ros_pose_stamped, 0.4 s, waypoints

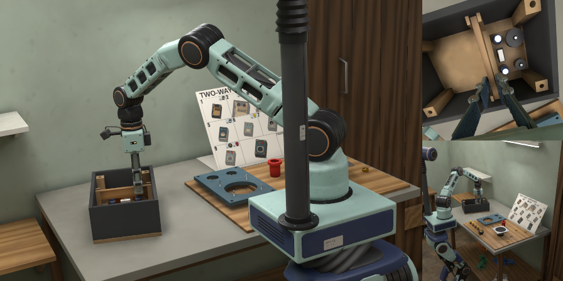R 558 295 90, 1 0 -100, 96 -29 1, 18. Base. Camera -1165 812 796, 87 -39 -31, -43 -90 -7
pose: {position: {x: 0.5583, y: 0.2955, z: 0.0904}, orientation: {x: 0.803, y: 0.596, z: 0.003, w: 0.002}}
gripper: {position: 0.0180}
base: {forward: 0.0000, left: 0.0000, turn_left: 0.000}

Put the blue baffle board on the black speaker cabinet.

pose: {position: {x: 0.5580, y: 0.2952, z: 0.1128}, orientation: {x: 0.804, y: 0.594, z: 0.004, w: 0.002}}
base: {forward: 0.0000, left: -0.0001, turn_left: 0.000}
